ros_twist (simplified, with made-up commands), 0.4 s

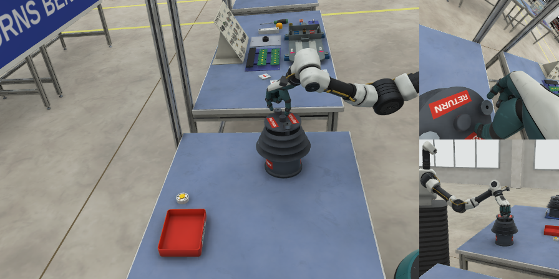R 531 -564 223, 0 0 -100, 32 -95 0, 33, tips 15 11 125, 15 75 125, 6 43 75, -10 40 66, -21 39 60. Base. Camera 1222 419 923, -32 -77 -56, -88 46 -12

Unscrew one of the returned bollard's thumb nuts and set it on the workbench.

twist: {linear: {x: 0.000, y: 0.000, z: 0.000}, angular: {x: 0.00, y: 0.00, z: 0.00}}
gripper: {position: 0.019}
thumb: {thumb_x: 0.000, thumb_y: 0.012, thumb_z: 0.000}
index: {index_x: 0.000, index_y: -0.001, index_z: 0.000}
middle: {middle_x: 0.000, middle_y: 0.001, middle_z: -0.001}
ring: {ring_x: 0.000, ring_y: 0.002, ring_z: 0.000}
little: {little_x: 0.002, little_y: 0.000, little_z: 0.000}
cmd_vel: {linear: {x: 0.000, y: 0.000}, angular: {z: 0.000}}
